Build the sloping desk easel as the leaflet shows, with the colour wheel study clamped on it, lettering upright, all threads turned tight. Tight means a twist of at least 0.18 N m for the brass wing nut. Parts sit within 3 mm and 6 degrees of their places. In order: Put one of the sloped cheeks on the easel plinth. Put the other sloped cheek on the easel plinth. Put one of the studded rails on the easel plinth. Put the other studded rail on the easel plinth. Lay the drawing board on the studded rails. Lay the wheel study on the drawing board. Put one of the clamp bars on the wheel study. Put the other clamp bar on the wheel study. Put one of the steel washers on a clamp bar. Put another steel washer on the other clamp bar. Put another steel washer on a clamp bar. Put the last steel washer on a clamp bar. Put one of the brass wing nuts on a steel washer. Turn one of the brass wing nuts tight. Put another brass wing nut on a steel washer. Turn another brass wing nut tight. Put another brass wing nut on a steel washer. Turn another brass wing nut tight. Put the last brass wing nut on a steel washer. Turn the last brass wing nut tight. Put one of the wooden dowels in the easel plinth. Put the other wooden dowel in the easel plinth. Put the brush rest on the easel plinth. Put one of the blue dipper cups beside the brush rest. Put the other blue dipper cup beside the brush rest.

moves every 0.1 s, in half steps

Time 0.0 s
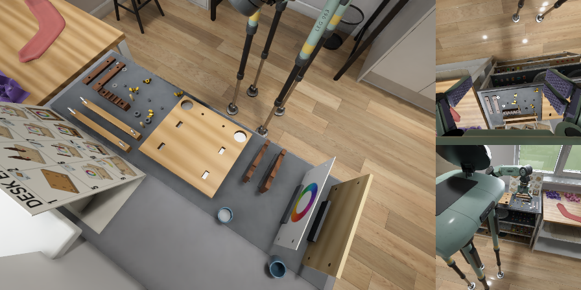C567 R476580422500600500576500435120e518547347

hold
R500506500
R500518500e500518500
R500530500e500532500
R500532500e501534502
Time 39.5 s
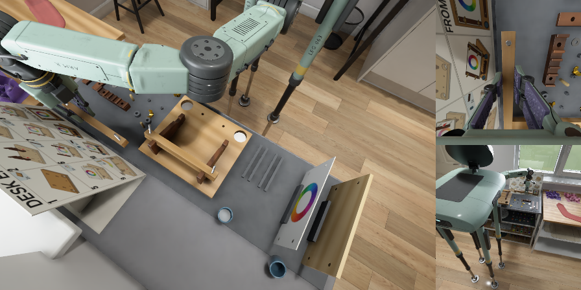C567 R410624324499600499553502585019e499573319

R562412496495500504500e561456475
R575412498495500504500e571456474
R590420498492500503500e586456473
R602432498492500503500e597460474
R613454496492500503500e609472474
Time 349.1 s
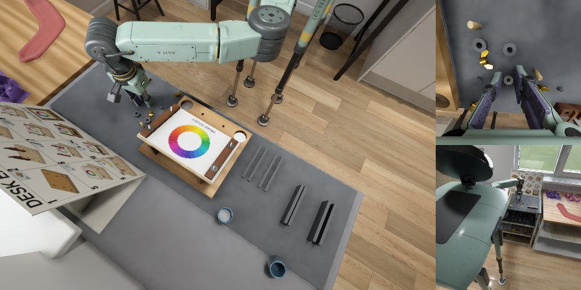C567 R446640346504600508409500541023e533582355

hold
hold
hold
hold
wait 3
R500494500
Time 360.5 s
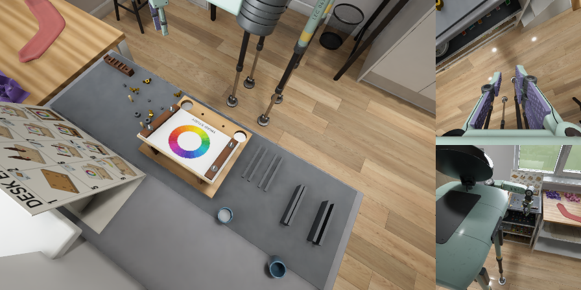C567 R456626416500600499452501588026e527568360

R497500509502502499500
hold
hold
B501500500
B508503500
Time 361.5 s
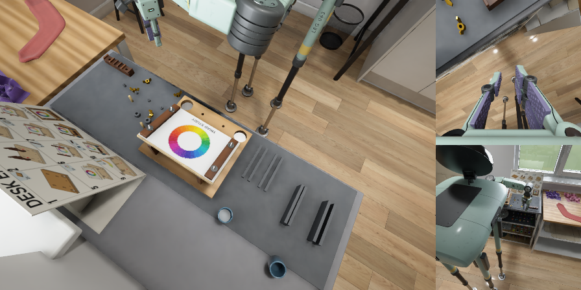C567 R452626398500600500453500588026e522568341

B556522500
B554521500
B546518500
B534513500
B520508500
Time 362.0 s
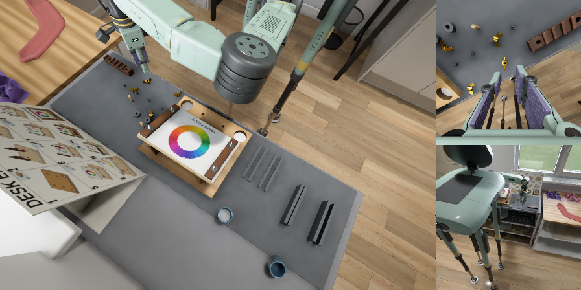C567 R445626371500600500453500588026e516568314

hold
hold
hold
hold
hold
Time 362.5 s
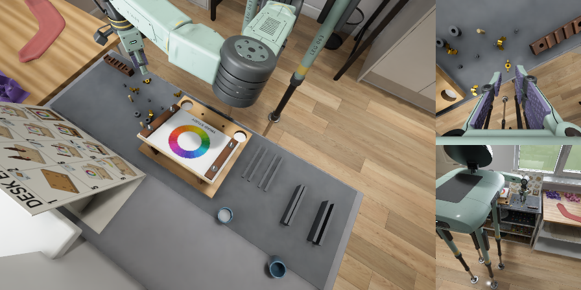C567 R445626370500600500453500588026e515568313

hold
hold
R497514499
R496526495
R497532497
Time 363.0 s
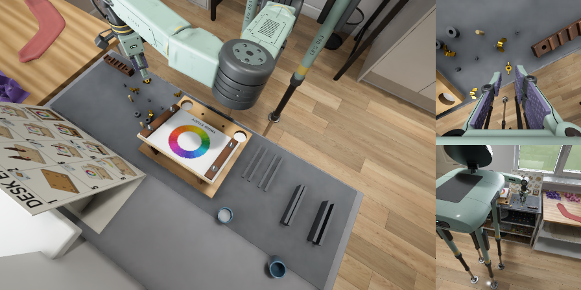C567 R445629369500600500453500588026e515569312

R499526498
R501516502
hold
R500500500
hold
R500502500
R500518500
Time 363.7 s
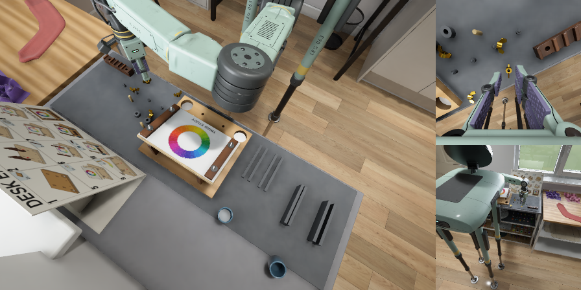C567 R445632369500600500453500588026e515571312

R500534500
R499542498501500502500
R502538499
R502522499
R500508500500498500500
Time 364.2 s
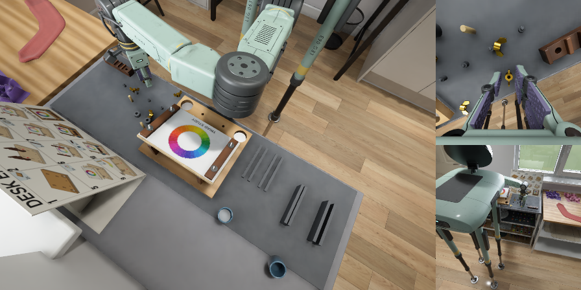C567 R445641369500600500453500588025e515575311

hold
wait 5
R501498502
hold
R500500500
hold
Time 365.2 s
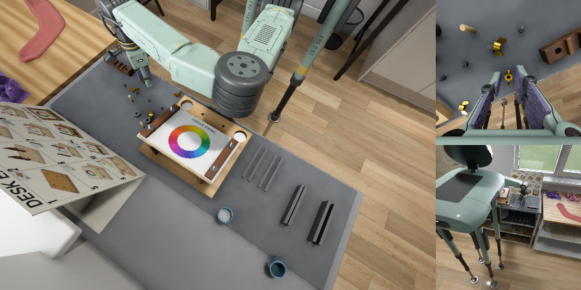C567 R445641369500600500453500588026e514575311

R500500500500500500474
R500500500
hold
hold
hold
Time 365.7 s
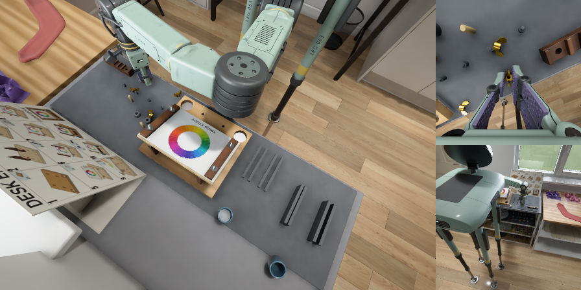C567 R445641369500600500453500588012e514575311

hold
hold
hold
R500490500
R500470500500498500500
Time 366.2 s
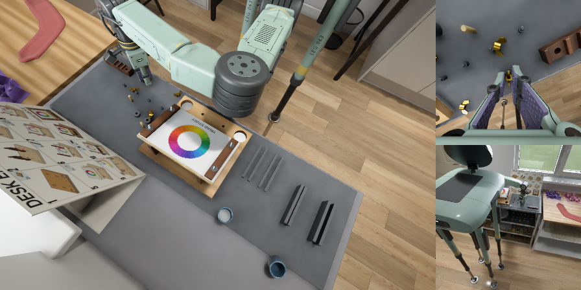C567 R445639369500600500452500588011e515574311

R500442500498492501500
R500416500498486501500
R499394498496478501500
R503382497497470503500e511438515
R515382482495462504500e529438511
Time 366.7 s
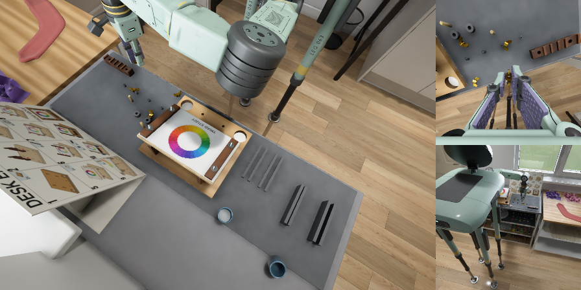C567 R445614368497600497437500577011e517562314

R532396458495458504500
R551424432495456504500
R568454412496454506500
R577482401496452508500
R581492395494448508500e628502487
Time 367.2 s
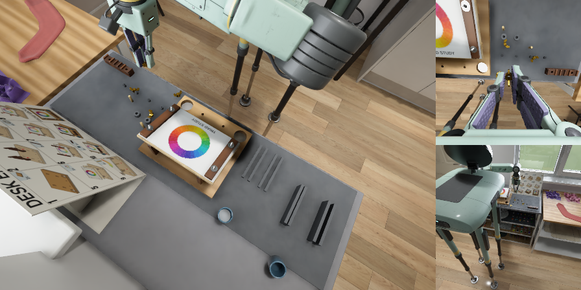C567 R461599348493599492411498545011e541552312

R580496398496448508500e621508496
R580496398496448508500e621510504
R580496398497450509500e618514511
R578496398495452510500e611516518
R578496398497452509500e604518522
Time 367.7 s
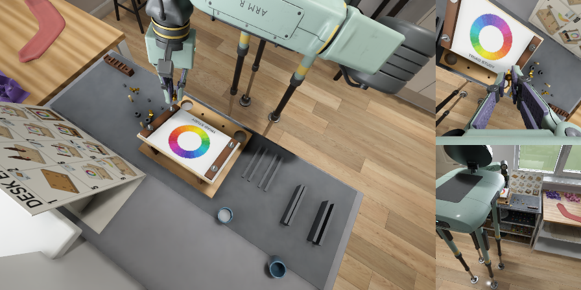C567 R482598321490598485401490501011e572556313

R578496398497454511500e597522527
R580496398497458511500e590524531
R580496398497460509500e580524532
R577496401499464509500e566524528
R569500410498472507500
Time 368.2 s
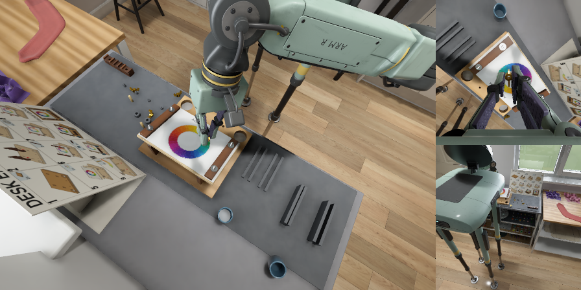C567 R502597295486597480408480466011e595563321

R550512429499480504500
R523528456499488503500
R506530479
R500516494498498501500
hold
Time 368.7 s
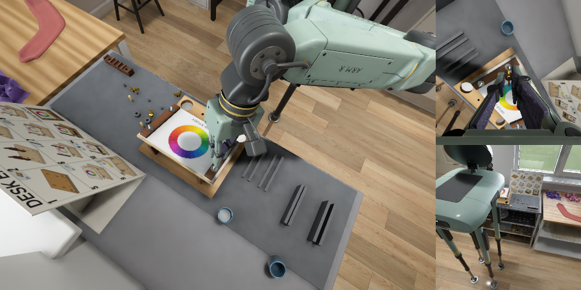C567 R507602287486597478411478459011e600567323

hold
hold
R497516497
R496532493
R493540492
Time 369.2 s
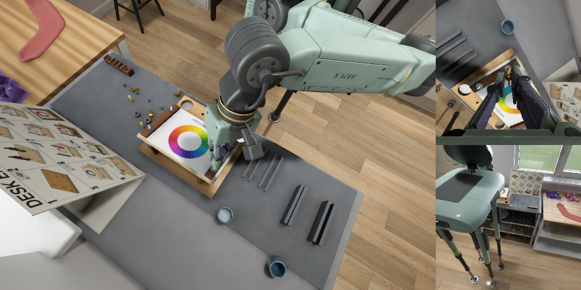C567 R507606286486597478411478459011e600568322

R494534494
R496524495
R499516496
R499512496
R497512499
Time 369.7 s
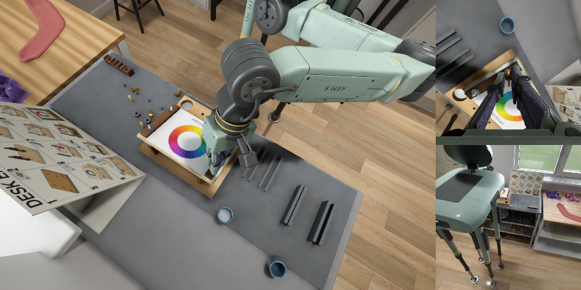C567 R506611284486597478411478459011e600571321

R497514499
R499516496
hold
R499506498
hold
hold
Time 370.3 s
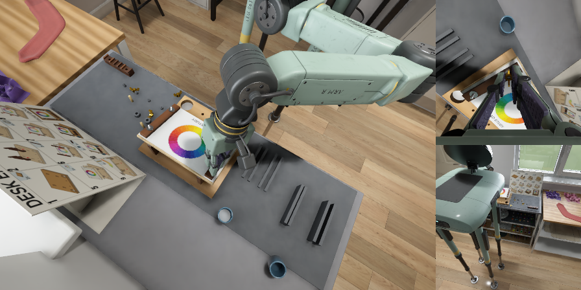C567 R506613284486596478411478459011e600572321

R499506498494546489500
R499506498487592479500
R499506498483612474500e496516495
R499506498483616474500
R499506496485614473500
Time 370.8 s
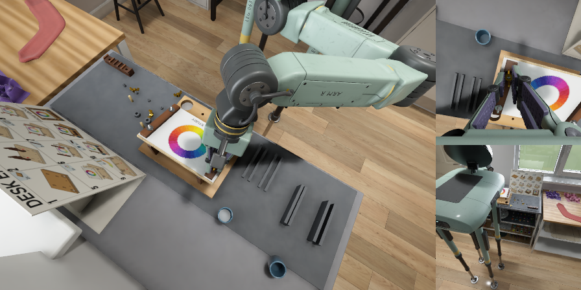C567 R506613284486596478408496540011e599574320

R497506497485618473500
R497506499483618474500
R497506499483618474500
R497506499482618472500
R497504499482616472500e494512494
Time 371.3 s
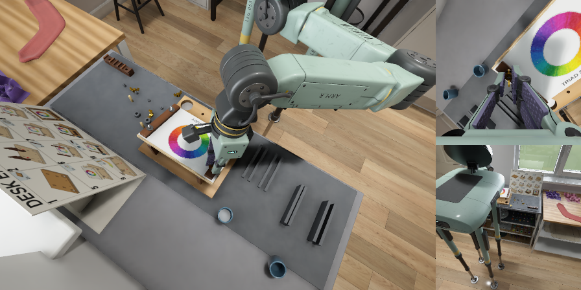C567 R506613284486596478490521597011e599576320

R497506499483616474500
R497506499485616473500
R497506499485618473500
R498506501483618474500
R498506501483614474500
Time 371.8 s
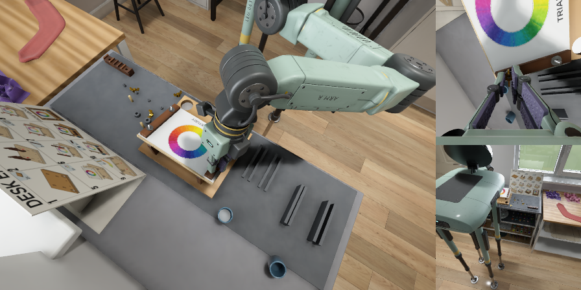C567 R505613284486596478582524552011e598578319

R498506501482616472500
R498504501484616472500e494514494
R498504501485618473500
R498506501485616473500
R498506501483614474500
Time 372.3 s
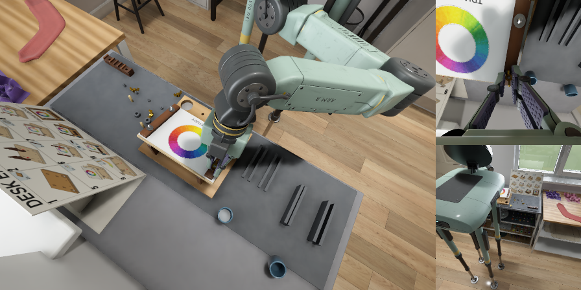C567 R505613284486597478588502453011e598580318

R498504501483616474500
R500504500485610475500
R500504500491572484500
hold
R500504500499506498500
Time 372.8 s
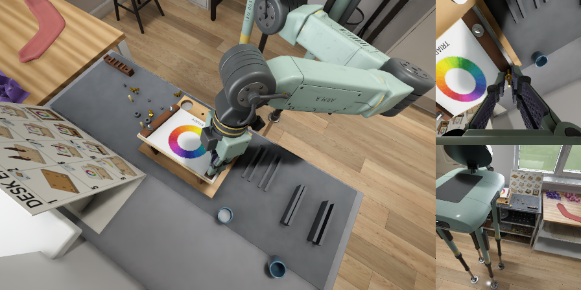C567 R505613284486597478543486411011e598580318

hold
hold
R500504500500500500526
hold
hold
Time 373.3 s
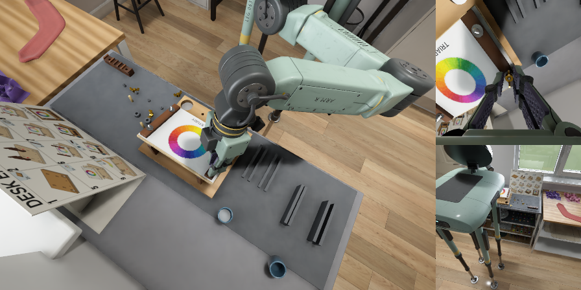C567 R505614284486597478543486411021e598580318

hold
hold
hold
R500500500501492502500
R500500500508456510500
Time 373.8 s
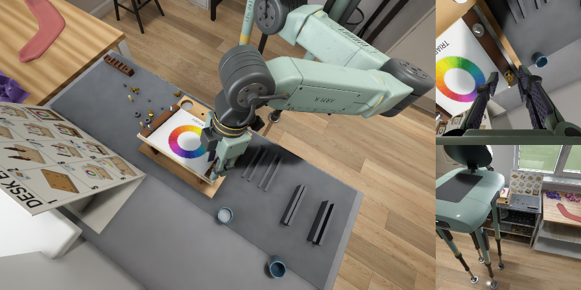C567 R505614284486596478547487413037e598580318

R499500498513416519500
R499500498516392524500
R498500501517388526500
R500500500515388527500e498498501
R500500500515390525500
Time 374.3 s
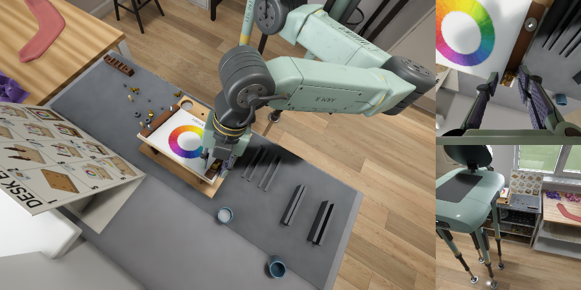C567 R505614284486596478599512489037e598579318

R500500500516388524500
R500500500517388526500
R500500500517386526500e500498500
R502500499515390525500
R501500497515390525500
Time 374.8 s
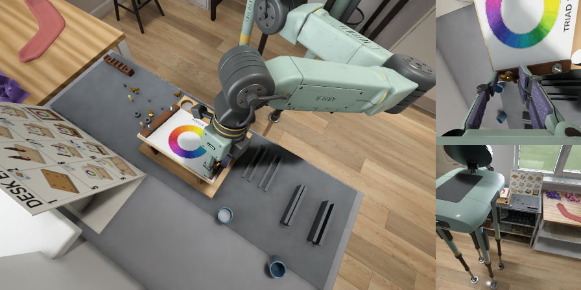C567 R505614284486597478557526578037e598578319

R500502500515388527500
R500500500517388526500
R502500499516390524500
R502500499517386526500e501496502
R501500502515390527500
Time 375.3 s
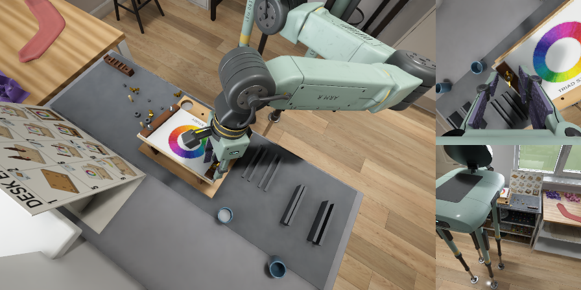C567 R505614284486597478458514590037e599576319

R501500502515390525500
R500500500516388524500
R500500500516390524500e503496501
R500500500515390525500
R501500502515390525500
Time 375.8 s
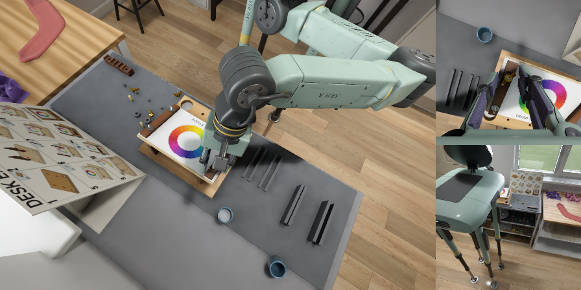C567 R505614284486597478401489512037e599574320

R501500502517388526500
R500500500517390526500
R500500500517388526500
R498500501515388525500e501492502
R498500501515390525500
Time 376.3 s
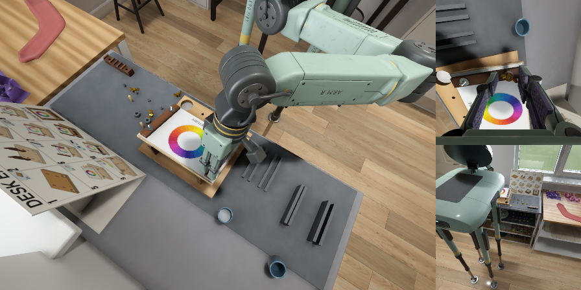C567 R505614284486597478443474422037e600571321

R498500501516390524500
R500500500516398524500
R500500500509434516500
hold
R500500500500496500500
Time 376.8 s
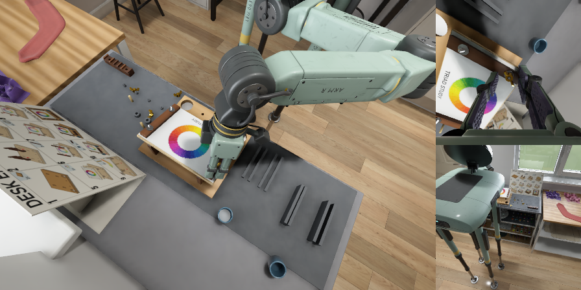C567 R505614284486597478500478403037e600569322

hold
hold
R500500500500500500463
hold
hold
hold
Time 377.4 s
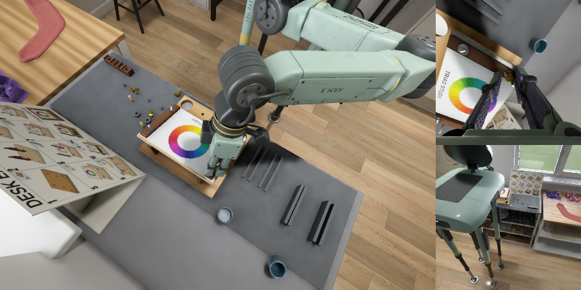C567 R505614284486597478500478403021e600569322

hold
R500500500
hold
hold
hold
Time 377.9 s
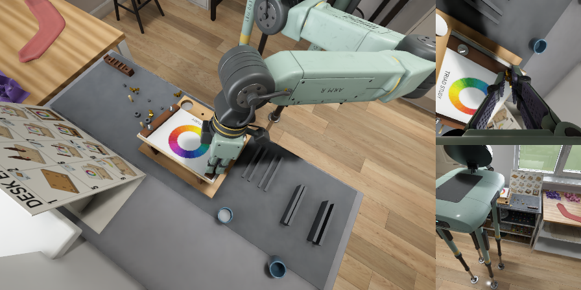C567 R505614284486597478500478403011e600569322

hold
R500500500499508498500
R500500500495544491500
R500500500487584481500
R500500500484606476500
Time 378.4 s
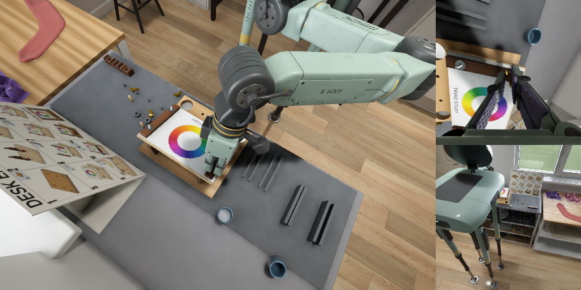C567 R505614284487597478459474412011e599570321

R500500500484610476500e501520496
R500500500485612475500
R500500500485612475500
R500500500486610477500
R500500500484610478500
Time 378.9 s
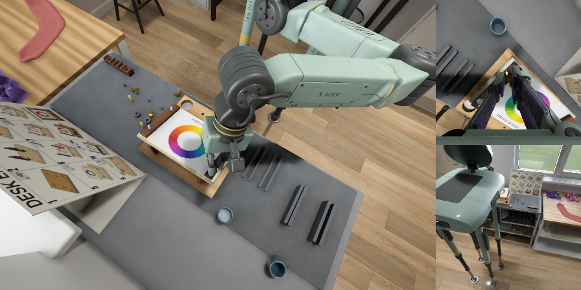C567 R505614284487597478401485492011e599573320

R500498500484612476500
R500498500485612475500
R499500498485612475500
R500500500486610477500
R500498500486610477500e499516496
